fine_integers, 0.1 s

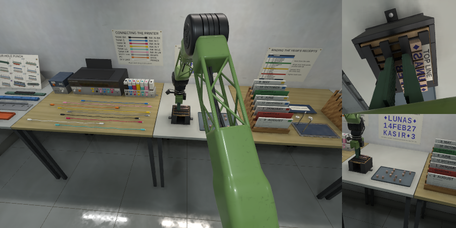R 922 211 83, 0 0 -100, 100 0 0, 13. Base. Camera 24 201 795, 76 5 -64, 7 -100 0
92233,21075,8338,-22221,-22161,45,1271,0,0,0

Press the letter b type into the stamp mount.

92231,21078,8339,-22218,-22158,30,0,3,-5,-1
